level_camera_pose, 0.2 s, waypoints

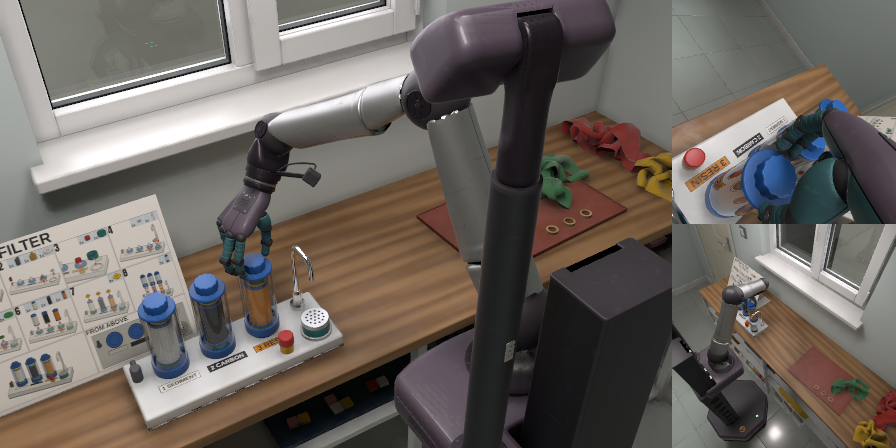R -188 859 1018, 0 100 1, -60 0 -80, 55, tips 15 12 124, 24 82 125, 6 82 125, -10 40 66, -21 39 60. Base. Camera 1868, -2 61 79, 100 4 0
R453715504500600501440500420055t500500500i500500500m500500500r500500500l500500500 B500500500

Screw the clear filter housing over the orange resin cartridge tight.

R453715505501600500460500408056i501499500m500501500
